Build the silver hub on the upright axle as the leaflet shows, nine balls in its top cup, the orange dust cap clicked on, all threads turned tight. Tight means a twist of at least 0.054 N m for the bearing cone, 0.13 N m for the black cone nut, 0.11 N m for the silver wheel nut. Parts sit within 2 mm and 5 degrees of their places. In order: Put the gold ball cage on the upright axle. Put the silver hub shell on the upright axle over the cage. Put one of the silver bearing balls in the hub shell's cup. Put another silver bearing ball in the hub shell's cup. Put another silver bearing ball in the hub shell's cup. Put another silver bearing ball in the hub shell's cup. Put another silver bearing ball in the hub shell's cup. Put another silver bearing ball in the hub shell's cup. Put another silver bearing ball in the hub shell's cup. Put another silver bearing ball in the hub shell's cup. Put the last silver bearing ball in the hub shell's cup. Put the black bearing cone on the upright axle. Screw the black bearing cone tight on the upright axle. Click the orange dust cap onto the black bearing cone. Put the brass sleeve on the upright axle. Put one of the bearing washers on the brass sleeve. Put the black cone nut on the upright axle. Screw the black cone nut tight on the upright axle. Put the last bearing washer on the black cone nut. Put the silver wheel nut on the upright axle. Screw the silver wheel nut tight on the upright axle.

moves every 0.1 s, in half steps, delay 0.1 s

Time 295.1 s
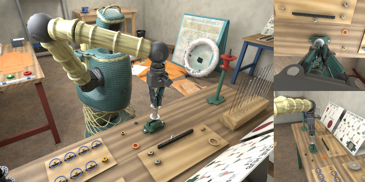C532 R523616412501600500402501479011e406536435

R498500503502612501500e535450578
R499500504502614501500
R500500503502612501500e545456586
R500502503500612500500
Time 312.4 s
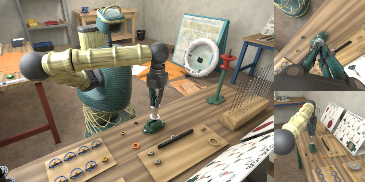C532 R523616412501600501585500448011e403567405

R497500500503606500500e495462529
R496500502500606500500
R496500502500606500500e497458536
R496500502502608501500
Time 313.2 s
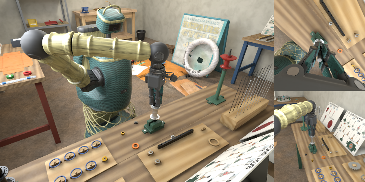C532 R523616412501600500447500415011e402549420

R498500503502606501500e514452554
R498500503502606501500
R498500503502608501500e519450563
R498500503502608501500
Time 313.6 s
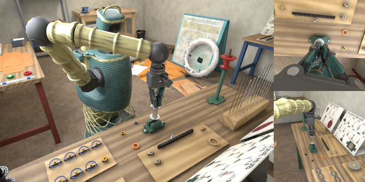C532 R523616412501600500403501478011e405539431

R499500502502606501500e527450569
R499500502500606500500
R499500502500590500500e530460566
R499500502500570500500
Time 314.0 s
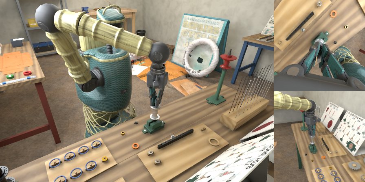C532 R523616412500600500410500544011e411528446

R499500502500542500500
R499500502500518500500
hold
hold
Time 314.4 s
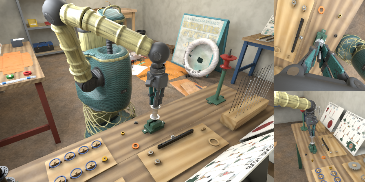C532 R523616412500600499437501578011e414524453

R499500502500502500510
hold
hold
hold
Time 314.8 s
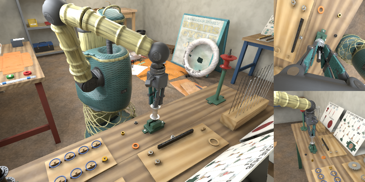C532 R523616412500600499437501578021e414524454

R502492501
R500470503e495498504
R498444499500498500500e488498506
R490424490500494500500e482498504
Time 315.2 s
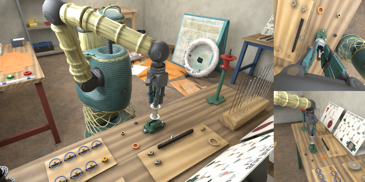C532 R523613412500600499438500578021e414524454

R482436478500482500529e475506490
R468486457499462502500e462524458
R457540441499446502500e454542429
R457576441502442501500e455550422
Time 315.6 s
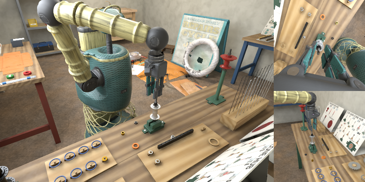C532 R519602407500600499427501568035e407526451

R462586451500442500500e461552424
R467586454499442502500e464554429
R466588453499442502500e464558432
R464590452499442502500e463562433
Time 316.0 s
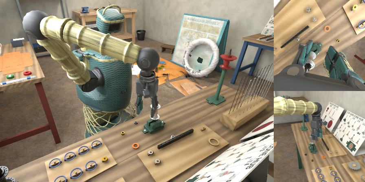C532 R511619396500600500405500531050e398537434

R464586452498444499500
R466582456500444500500
R469574461499450502500e474554452
R479556471497464500500e479542466
